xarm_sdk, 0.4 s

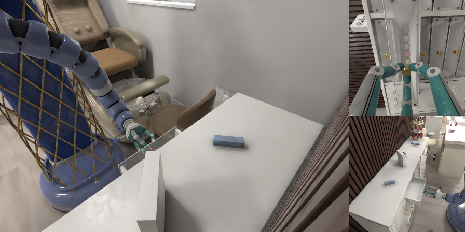R 611 198 651, 99 -12 -5, 2 54 -84, 14, tips 0 -15 145, 11 7 146, -14 9 146. Camera 1078 -65 1217, -58 53 -62, 69 72 -4
arm.set_servo_cartesian([611.5, 198.1, 650.6, -93.5, 32.3, -98.8])
arm.set_gripper_position(82)
arm.move_thumb(0.0, -15.4, 145.3)
arm.move_index(10.7, 7.0, 145.7)
arm.move_middle(-13.9, 8.8, 146.4)

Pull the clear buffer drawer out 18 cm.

arm.set_servo_cartesian([569.2, 198.2, 650.8, -93.3, 32.3, -99.0])
arm.set_gripper_position(111)
arm.move_thumb(0.0, 8.4, 131.3)
arm.move_index(-17.2, -9.1, 123.2)
arm.move_middle(17.7, -12.4, 120.9)
